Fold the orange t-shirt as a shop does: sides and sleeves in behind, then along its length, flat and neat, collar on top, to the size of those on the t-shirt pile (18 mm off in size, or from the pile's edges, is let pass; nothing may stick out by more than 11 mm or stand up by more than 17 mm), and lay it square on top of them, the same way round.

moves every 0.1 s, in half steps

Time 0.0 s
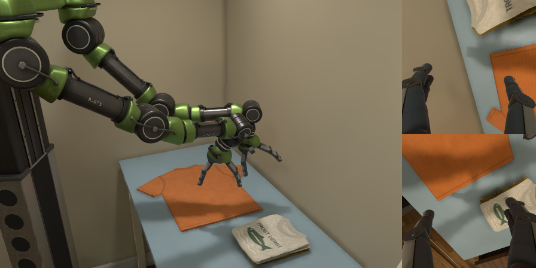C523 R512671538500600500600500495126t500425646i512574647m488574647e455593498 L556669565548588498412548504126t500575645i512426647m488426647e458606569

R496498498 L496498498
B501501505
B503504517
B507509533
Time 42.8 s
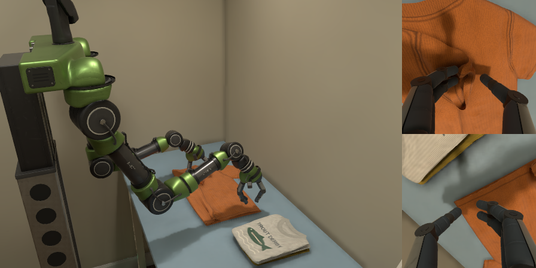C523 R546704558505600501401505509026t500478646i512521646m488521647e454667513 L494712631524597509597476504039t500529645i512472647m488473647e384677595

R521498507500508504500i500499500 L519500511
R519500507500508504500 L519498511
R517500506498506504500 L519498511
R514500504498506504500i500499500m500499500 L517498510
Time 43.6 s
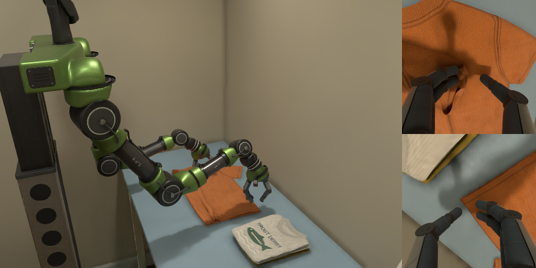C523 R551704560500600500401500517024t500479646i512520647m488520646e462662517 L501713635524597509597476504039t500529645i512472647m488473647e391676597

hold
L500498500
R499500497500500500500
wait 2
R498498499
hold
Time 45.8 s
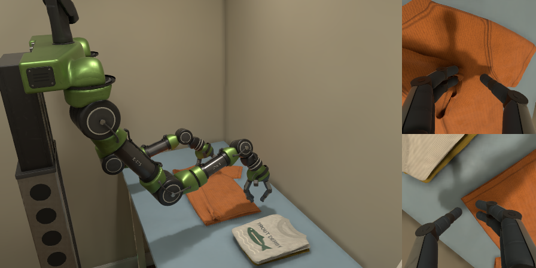C523 R552704560500600500401500517024t500479646i512520647m488520646e462662517 L506713637524597509597476504039t500529645i512472647m488472647e396675599

L520500509
L520498509
L520498509
L520498509
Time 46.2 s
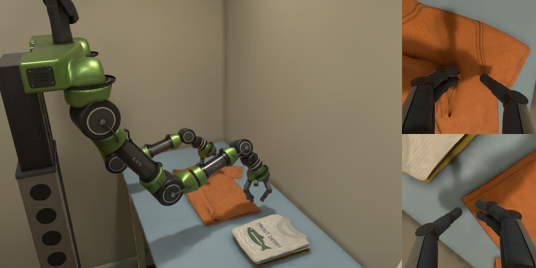C523 R551704560500600500401500517024t500479646i512520647m488520646e462662517 L509713639525597509597475505039t500529645i512472647m488472647e399675601

L522498510
L521496512
L521496512
L522492510
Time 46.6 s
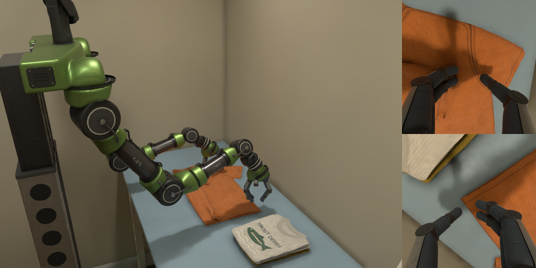C523 R552704560500600500401500517024t500479646i512520647m488520646e462662517 L513713641525597509597475505039t500529645i512472647m488472647e403674602

L520492509
L518490508
L516488508501502503500
L515486507500502504500i500501500m500501500
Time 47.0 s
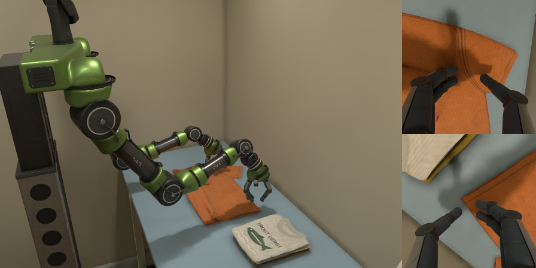C523 R552704560500600500401500517024t500479646i512520647m488520646e462662517 L517711642524597509597475504039t500529645i512472647m488472647e406673604

L513480506499504506500t500496499i500503499m500504499
L512474508498504508500t500497500i500502500m500502500
L510470507498506510500t500496499i500504499m500504499
L510466507497506512500t500499500i500502500m500501500
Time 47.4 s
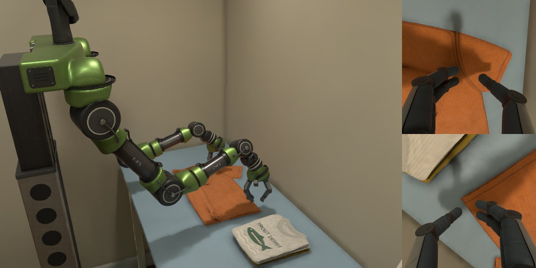C523 R552704560500600500401500517024t500479646i512520647m488520646e462662517 L519708644520598507598480502034t500526645i512475646m488475646e411671606

L509466504497508512500t500497499i500503499m500503499
L507466503497508512500t500499501i500501501m500501501
L505470503497506512500t500497500i500502500m500503500
L501474503498504510500t500500501i500500501m500500501
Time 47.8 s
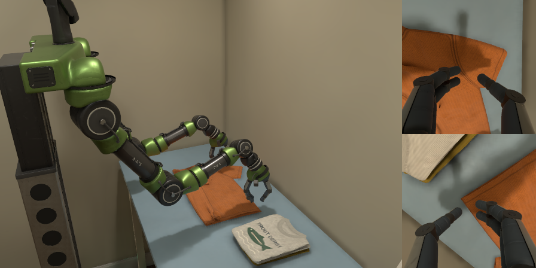C523 R552704560500600500401500517024t500479646i512520647m488520646e462662517 L520703644513599505599487498030t500524645i512477646m488477647e417668609

L501480503497504507500
L500488500m500499500
L500492500
hold
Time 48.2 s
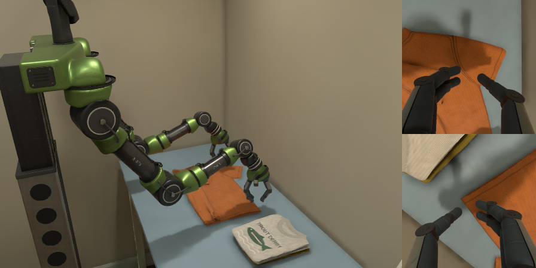C523 R552704560500600500401500517024t500479646i512520647m488520646e462662517 L521700645510599503599490497030t500524646i512477647m488477647e420667610

hold
hold
R496500498 L502500501
R496502498 L505502503501498503500t500499500i500501500m500501500
R496504498500498500500 L515506507
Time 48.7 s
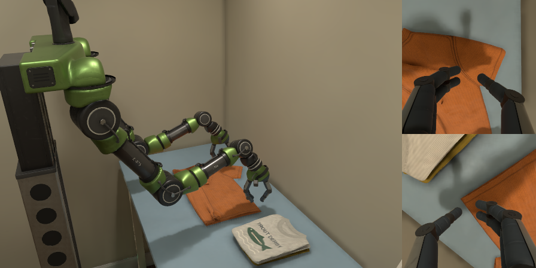C523 R551704560500600500401499517024t500479646i512520647m488520646e462662517 L521700645510599503599490497030t500524646i512477647m488477647e420666611

R496506498500496500500 L524510511498496504500
R496510498 L534514516498494504500i500501500
R495512496500494500500 L541516521497492505500t500499500
R495514497 L543518522497492505500i500501500m500501500
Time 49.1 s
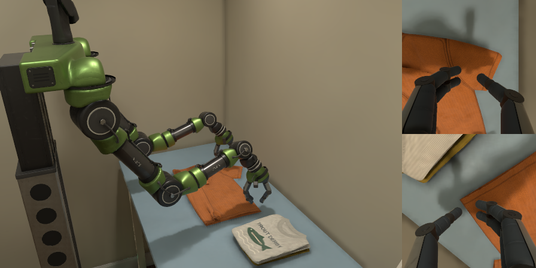C523 R551706560499600500401499515024t500479646i512520647m488520646e461663517 L526703648507600503600493500028t500523645i512478647m488478646e426663613

R495514497500494500500 L541520521497492505500
R495514497 L540520518498494504500i500501500m500501500
R495514497501496498500 L538520518500494504500
R495516497501496498500 L534520516500494504500t500499500i500501500m500501500
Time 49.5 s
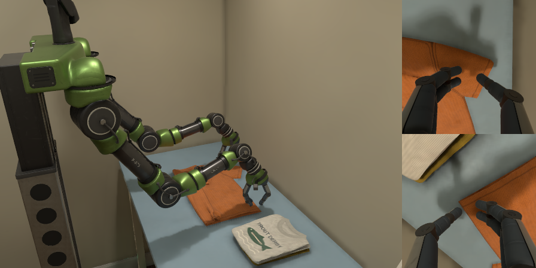C523 R550709560500600500401500512024t500479646i512520647m488520646e460663516 L534707651503600501600496504027t500522645i512479647m488479646e434657616

R495516497500496500500 L532520517498494504500
R495516497500496500500 L529522513498494504500
R495514497500496500500 L525522514i500501500
R496514498 L520520509499496502500
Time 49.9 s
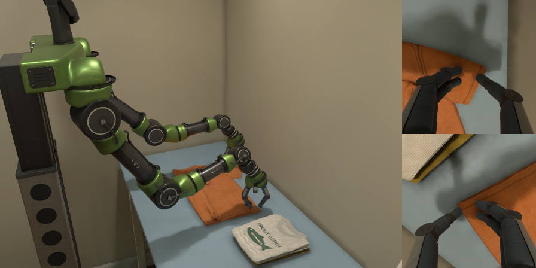C523 R550712560500600500400500510024t500479646i512520647m488520646e459664515 L539711654501600501600499507025t500522645i512479647m488479646e441650619

R498514499 L515518507
R499512497500498500500 L509516504500498500500
R497510497 L505514503
R497506497 L502508501
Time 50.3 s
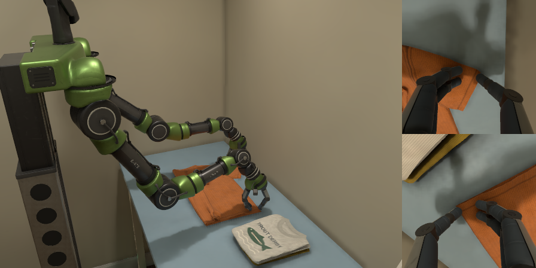C523 R550714560500600500400500509024t500479646i512520647m488520646e459664515 L541714655500600500600500509025t500521645i512480647m488479646e444647620

R498504499 L500506500
hold
hold
hold
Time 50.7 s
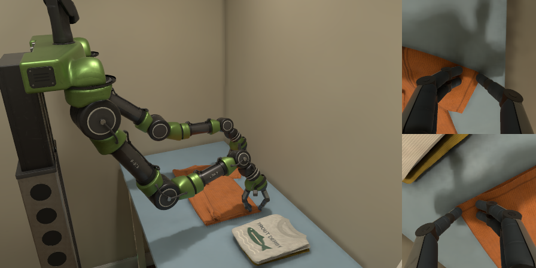C523 R550715560500600500400500508024t500479646i512520647m488520646e459664515 L542715655500600500600500509025t500521645i512480647m488479646e445646620

hold
R498500499
L496500498
R498502499 L496502498
R499504497 L496504498
hold
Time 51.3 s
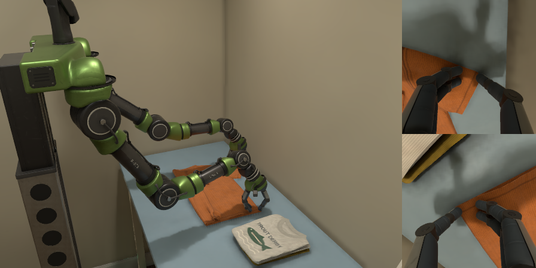C523 R550716560500600500400500508024t500479646i512520647m488520646e459664515 L542716655500600500600500509025t500521645i512480647m488479646e445646620

hold
R498502499 L499500497
L499502497
R498504499 Lm500501500
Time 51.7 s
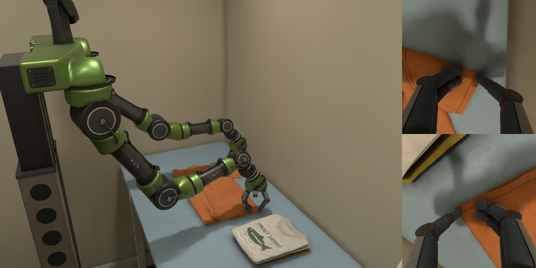C523 R550716560500600500400500508024t500479646i512520647m488520646e459664515 L542716655500600500600500509025t500521645i512480647m488480646e445646620

L498502499
R498504499
L498504499
hold
R498506499 Lm500500501
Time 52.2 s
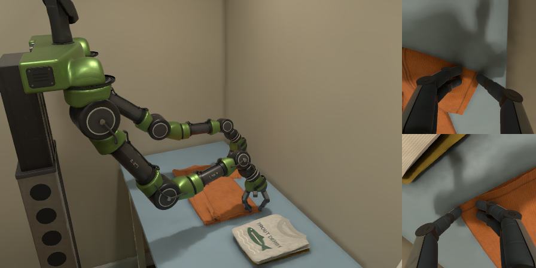C523 R550716560500600500400500508024t500479646i512520646m488520646e459664515 L542716655500600500600500509024t500521645i512480647m488480646e445645621

hold
Rm500501501
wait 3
Rt500503499i500499500m500498500 L496504498t500497500i500502500m500502500
R495504497t500507498i500495499m500495499 L495504497t500492497i500506498m500506498
R494504499t500514495i500490497m500490497 Lt500485494i500512496m500512496
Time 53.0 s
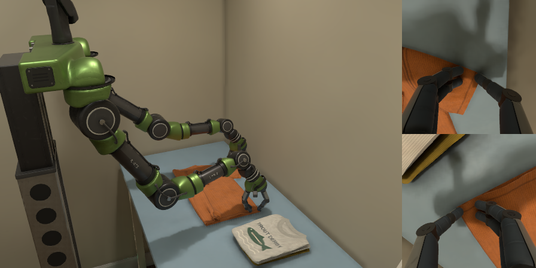C523 R549716560500600500400500508018t500483644i512518646m488517646e459664515 L541716655500600500600500509016t500517644i512483646m488483645e445645621

R492504498t500519492i500485495m500485495 L492504498t500480491i500516494m500516494
Rt500520490i500483493m500483493 Lt500480491i500517494m500517494
R492502498t500513494i500488496m500488496 L492500498t500488495m500512496
R492500498t500508497 L490498498
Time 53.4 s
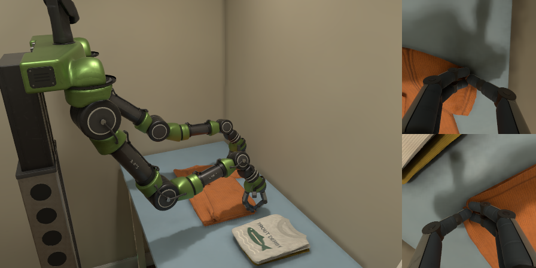C523 R548717560500600500400500508000t500496639i512508643m488507643e458665515 L541717655500600500600500509000t500505640i512493643m488493643e444647620

R492502498t500507498i500493498 L490500498t500491497i500509497m500509497
R492502498t500510496i500490496m500490496 L490502498t500489495i500510496m500510496
R492504498i500490496 L492504498
R491506500t500514493i500487494m500487494 L492504498t500485492i500514494m500514494
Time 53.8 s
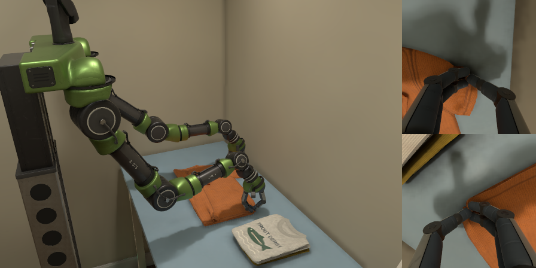C523 R548717560500600500400500508000t500496640i512507643m488507643e457665514 L540717655501600500600499509000t500505640i512493644m488493643e443648620

Ri500487494m500486494 L492504498
R491506500t500515492i500486494 L490504498t500484492m500514494
R491504500 Lt500484491i500514493m500515494
Rt500516491m500486493 L492506498
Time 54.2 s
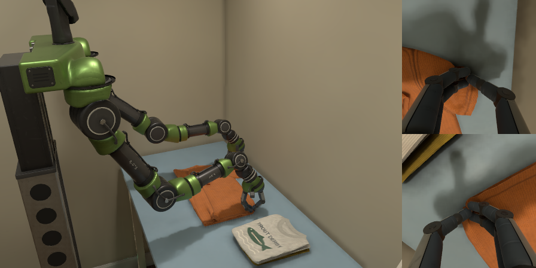C523 R547717560500600500400500508000t500496640i512506644m488506644e457666514 L539717655501600500600499509000t500505641i512494644m488493644e442649620

R494506499i500486493m500485493 Li500515493
L495506497t500483491
R496504498
Lm500515493
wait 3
R496504498 L493502497
R496502498 L491498496499500502500
